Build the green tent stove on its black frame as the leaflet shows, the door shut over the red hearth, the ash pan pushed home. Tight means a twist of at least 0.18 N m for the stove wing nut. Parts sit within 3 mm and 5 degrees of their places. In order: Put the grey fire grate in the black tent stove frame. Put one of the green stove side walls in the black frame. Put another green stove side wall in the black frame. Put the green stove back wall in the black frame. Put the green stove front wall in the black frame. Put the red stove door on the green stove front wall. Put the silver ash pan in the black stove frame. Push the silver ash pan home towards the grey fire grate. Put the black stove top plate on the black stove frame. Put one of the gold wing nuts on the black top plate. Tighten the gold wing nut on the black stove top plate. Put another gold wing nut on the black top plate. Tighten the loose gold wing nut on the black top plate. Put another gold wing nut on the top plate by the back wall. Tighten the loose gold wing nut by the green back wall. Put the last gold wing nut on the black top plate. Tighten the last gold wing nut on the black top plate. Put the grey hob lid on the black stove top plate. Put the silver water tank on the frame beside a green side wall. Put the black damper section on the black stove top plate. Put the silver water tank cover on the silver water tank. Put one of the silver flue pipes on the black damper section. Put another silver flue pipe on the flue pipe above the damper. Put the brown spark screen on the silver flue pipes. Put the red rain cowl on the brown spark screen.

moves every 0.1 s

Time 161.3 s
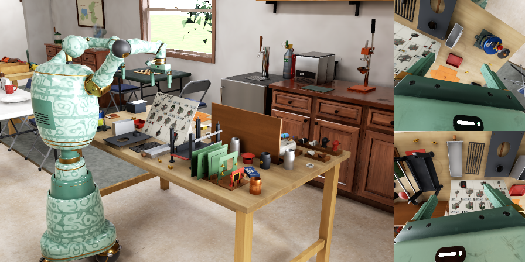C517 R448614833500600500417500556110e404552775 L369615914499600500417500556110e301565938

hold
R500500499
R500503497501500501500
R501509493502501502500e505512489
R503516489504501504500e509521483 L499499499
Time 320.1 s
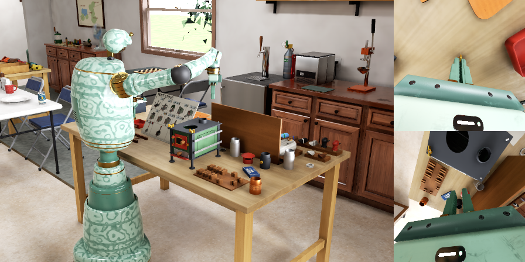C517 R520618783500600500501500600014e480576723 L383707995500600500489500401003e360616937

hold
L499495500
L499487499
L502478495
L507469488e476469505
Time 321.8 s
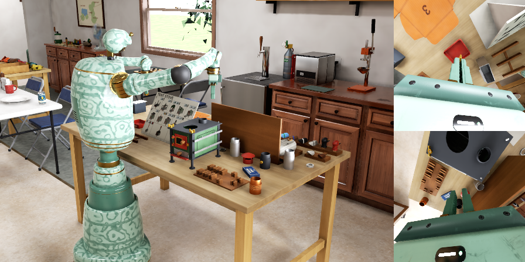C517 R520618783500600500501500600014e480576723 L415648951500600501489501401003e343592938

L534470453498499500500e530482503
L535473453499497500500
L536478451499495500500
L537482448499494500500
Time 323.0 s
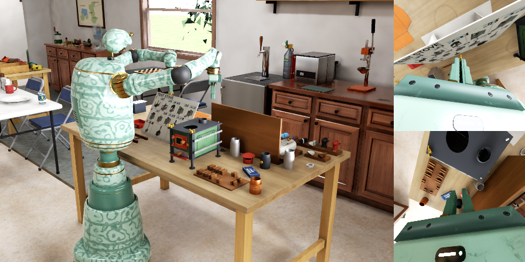C517 R520618783500600500501500600014e480576723 L461635886499600500511500401003e400581926

L538509448500494499500
L539510447499493499500
L539512448499493499500
L539512449500494499500
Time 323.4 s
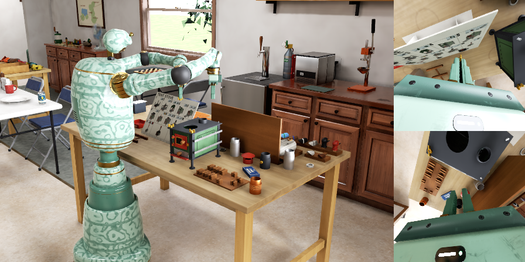C517 R520618783500600500501500600014e480576723 L476639864499600500521500402003e419584909

L539514448500494499500
L538515448500494499500
L536515452500494498500
L534514455500495498500
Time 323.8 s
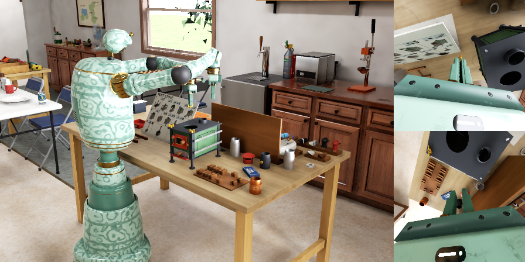C517 R520618783500600500501500600014e480576723 L492645842499600500529500404003e432588884

L528512464500496499500
L519508475500497499500
L511505486
L505502495
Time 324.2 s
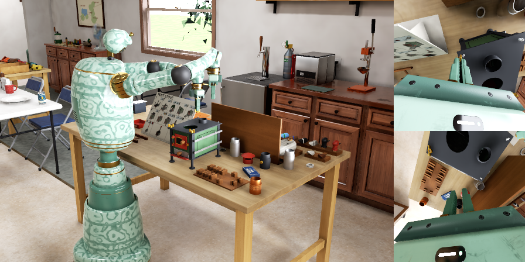C517 R520618783500600500501500600014e480576723 L500649830499600500533500406003e436592865

hold
hold
hold
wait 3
L500504498
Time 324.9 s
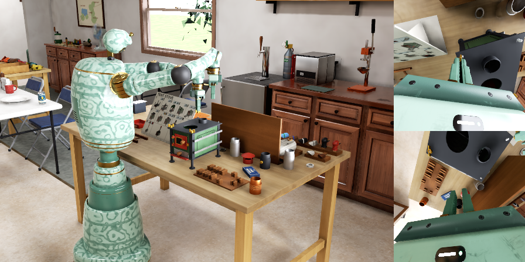C517 R520618783500600500501500600014e480577723 L500649830500600500533500406003e436592864

L500508496
L500510494499500500500
L500509495
L499508497
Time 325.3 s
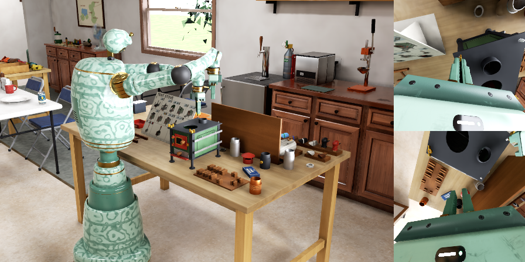C517 R520618783500600500501500600014e480577723 L501653828500600499534499406003e436594862

L499507499
L500506500
L500505500
hold
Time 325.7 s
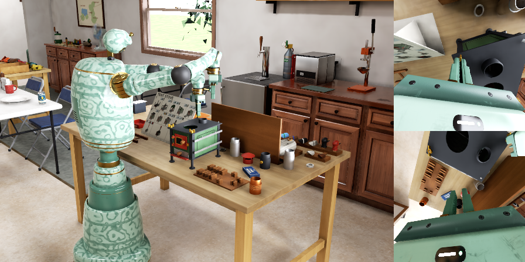C517 R520618783500600500501500600014e480577723 L501655828500600499533499406003e436596861

L499501500
hold
hold
L499501500500500500529
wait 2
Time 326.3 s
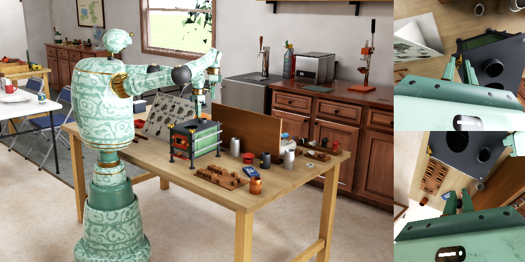C517 R520619783500600500501500600014e480577723 L501656828499600499533499406032e436596861

hold
L499499501
L498498503501500500500
L493498503501499499500
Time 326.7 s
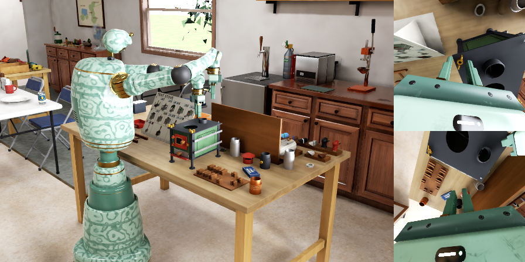C517 R520618783500600500501500600014e480577723 L500656828500600499533500406032e436596862

L484499501500498499500
L480500504500496500500
L483500512500496501500
L493500518500496501500
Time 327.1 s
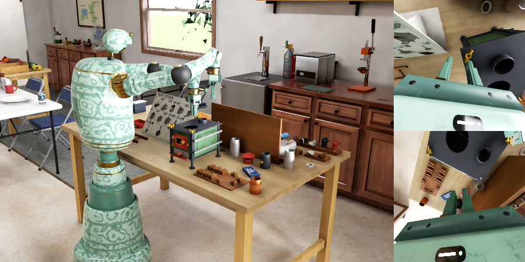C517 R520618783500600500501500600014e480577723 L494656831500600500538500407033e435595874

L505500519500496500500
L515499515500496500500
L521499509500496500500
L521499500500496500500
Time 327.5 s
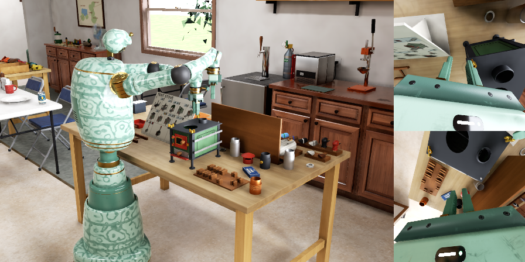C517 R520618783500600500501500600014e480577723 L499655837500600500543500410032e435595872

L516500488500496500500
L505500481501496499500
L494500479501496499500
L485500483500496499500
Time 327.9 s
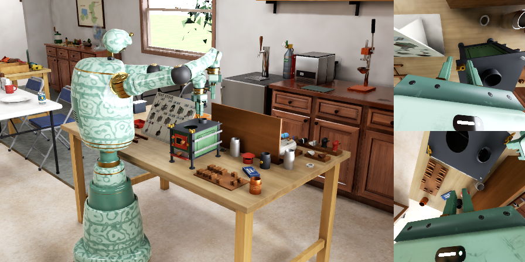C517 R520619783500600500501500600014e480576723 L502656831500600501548500412032e436596862

L477500487499496500500
L475499496499496500500
L480499509499496501500
L490500517499496501500
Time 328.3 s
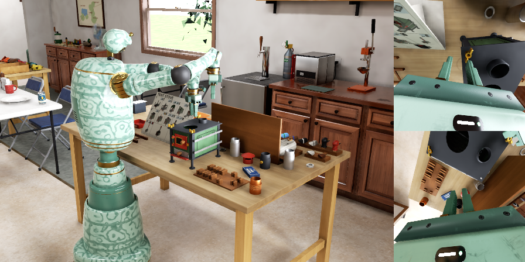C517 R520618783500600500501500600014e480577723 L494656829501600500553500415033e435595874

L503500520500496501500
L512500517500496500500
L518500512501496500500
L520500504501496500500
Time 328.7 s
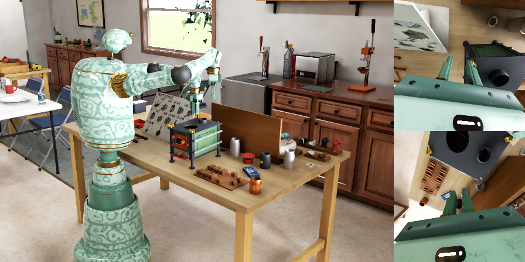C517 R520618783500600500501500600014e480577723 L497656836500600500558500419032e435595874

L518499491500496500500
L509499482500496499500
L497499479500496499500
L487500481500496499500
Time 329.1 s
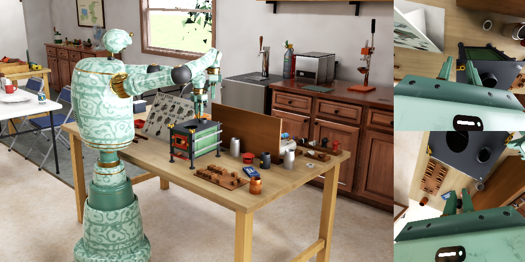C517 R520618783500600500501500600014e480576723 L501656831500600500563500422032e436596863

L480500484500497500500
L477500492499497500500
L479499505499496500500
L488500516500496501500
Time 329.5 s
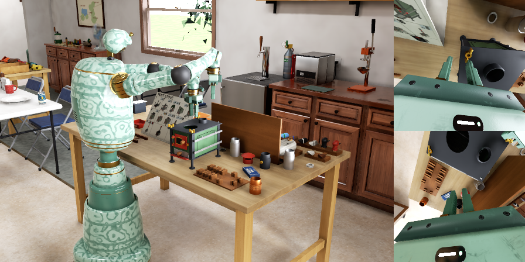C517 R520618782500600500501500600014e480577723 L493656828501600500567499426033e435595873

L499500520500496501500
L509500519500496500500
L516499516500496500500
L519499508501496500500
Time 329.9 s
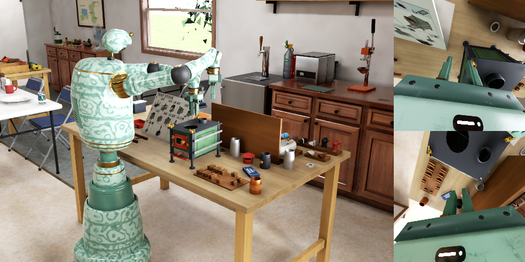C517 R520618783500600500501500600014e480577723 L496656836500600500571500430032e435595875

L519500494500496500500
L511500484500496499500
L501500479500496499500
L491500479500496500500
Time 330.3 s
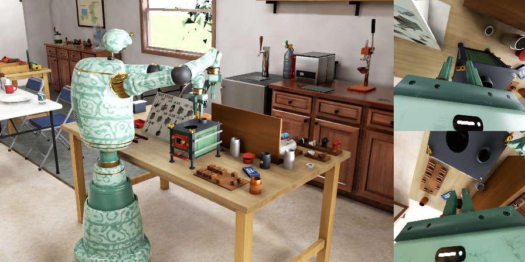C517 R520619783500600500501500600014e480576723 L501656831500600500575500434032e436596865

L482500480500496500500
L478499488500496500500
L479499503500496500500
L485500513499497500500e496503528
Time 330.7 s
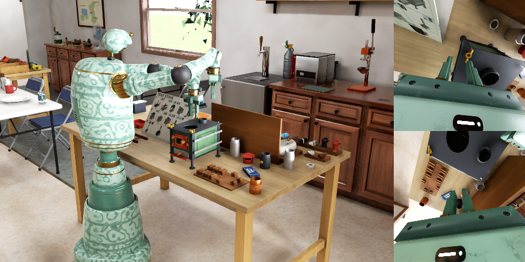C517 R520618782500600500501500600014e480577723 L493656827500600501579500439033e436596871

L495500519499496500500
L506500520500496501500
L514499518500496501500
L518500511501496500500
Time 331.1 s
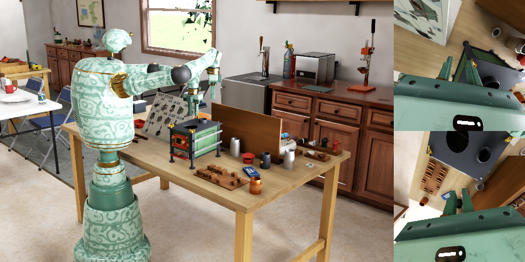C517 R520618783500600500501500600014e480576723 L495656834500600499582500443032e435597876

L519500499501496499500
L514499487500496499500
L505499480500496499500
L498500481500497500500
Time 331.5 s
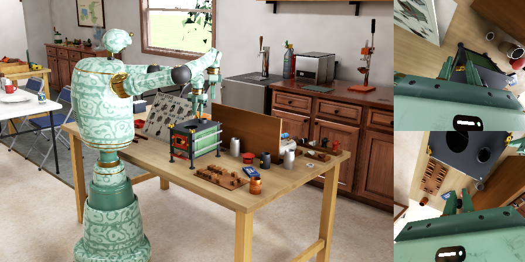C517 R520618783500600500501500600014e480576723 L500656831500600500586500448032e436597866

L496500488
hold
hold
hold
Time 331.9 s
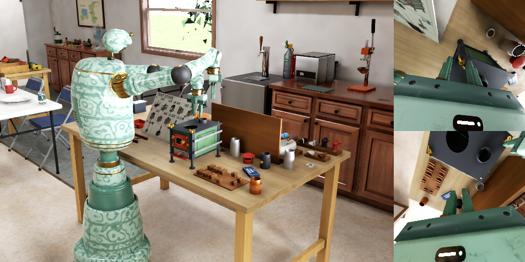C517 R520618783500600500501500600014e480576723 L499657828500600500586500449032e436597864

L502499498500500500468
L504498497
hold
L500499500500503499500
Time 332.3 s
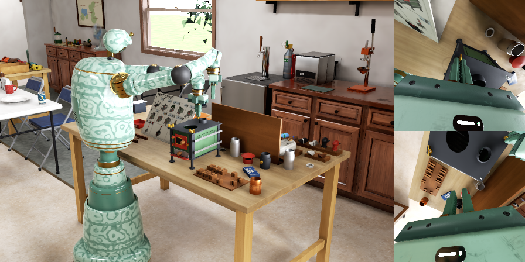C517 R520619783500600500501500600014e480576723 L500656827499600500586501449003e436597861

L500499500500518499500
L500499500501534500500
L500499500501542500500
L500499500501543500500
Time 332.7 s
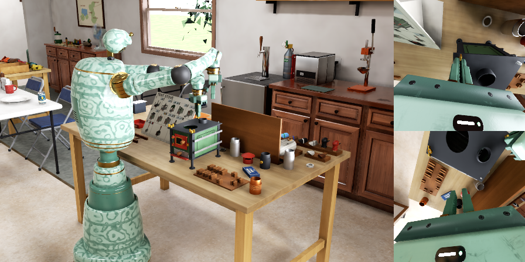C517 R520618783500600500501500600014e480576723 L500656828500600500559500419003e436596861

L500499500500539500500
L500499500500533500500
L500499500500525500500
L500499500500517500500
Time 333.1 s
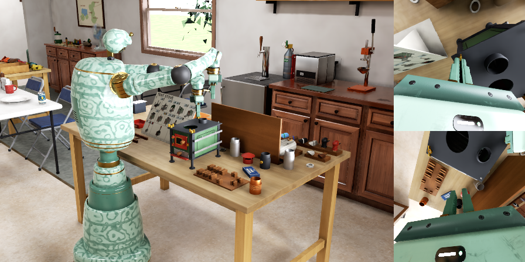C517 R520618783500600500501500600014e480576723 L500656828500600500515500401003e436596861

L500499500500509500500
L500499500500504500500
hold
hold
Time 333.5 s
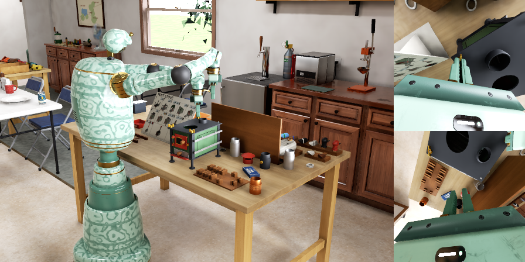C517 R520618783500600500501500600014e480576723 L500656828500600500507500400003e436596861

R500500500500500500505 L500499500500501500511
hold
hold
R499499500
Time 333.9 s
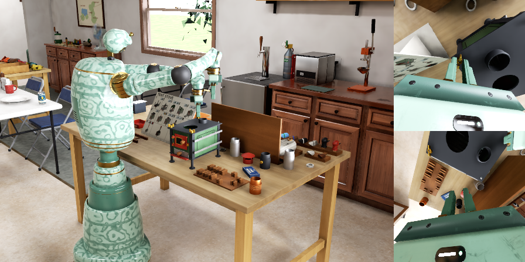C517 R520619783500600500501500600019e480577723 L501656828500600500506500400014e436595861

L499496500
L500488500
L498480503
L495475508
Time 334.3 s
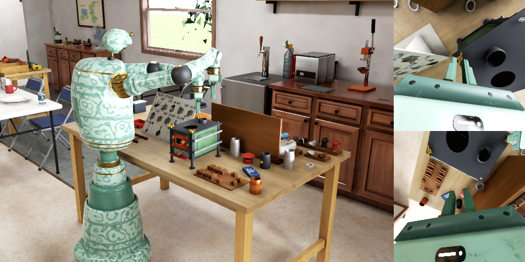C517 R520619783500600500501500600019e480576723 L500651828500600500506500400014e436593862

L490473519
L484472531
L480473538
L480474539e486486547
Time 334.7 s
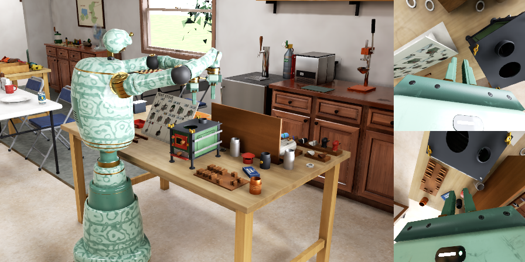C517 R520618783500600500501500600019e480576723 L494639842501600500506500400014e433584879

L483478533e487488536
L488485523
L492491513
L496496505
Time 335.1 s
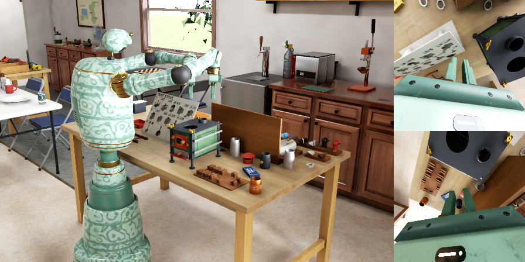C517 R520618783500600500501500600019e480576723 L490633850500600500506500400014e429580890

L499499501
hold
hold
B500501503
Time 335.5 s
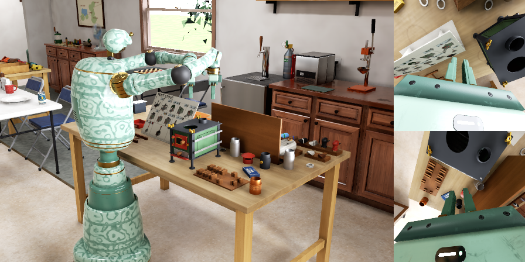C517 R520618783500600500501500600019e480576723 L490633850500600500506500400014e429580890

B499504510
B497507522
B496511534
B494515546
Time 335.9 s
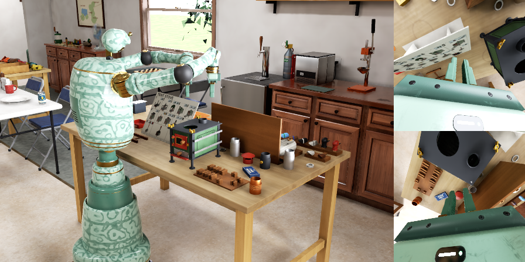C517 R519619796500600500494500600019e482576732 L483633861500600500514500401014e421580896

B493518554
B492521563
B491523569
B490525576
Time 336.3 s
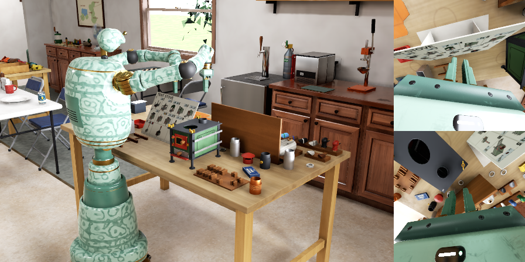C517 R509619831500600500475500597019e486576759 L462633888500600500532500405014e397580909

B490525578
B490526580
B489526580
B490525577
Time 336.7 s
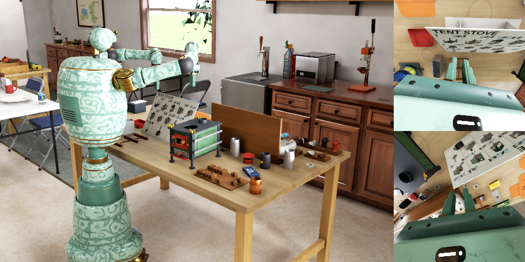C517 R489619870500600500453500588019e484576794 L430634915500600500553500415014e362580920

B490525574
B491523567
B492520559
B494516551
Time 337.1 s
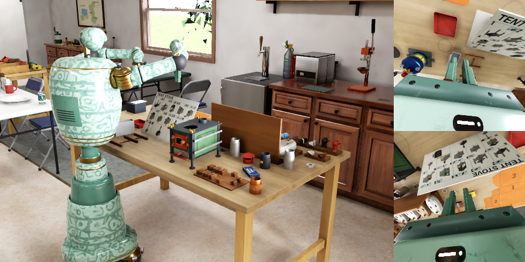C517 R466618898500600500437500578019e475576823 L400633930500600500569500427014e330580922

B495513541
B497510530
B498506518
B500502508
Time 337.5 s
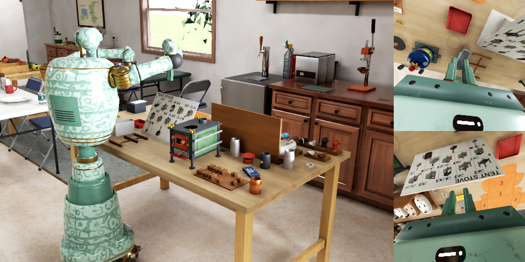C517 R455618908501600500431500572019e469576836 L387633935500600500574500433014e316580921

B502501508
B506503516
B509505528
B512507539
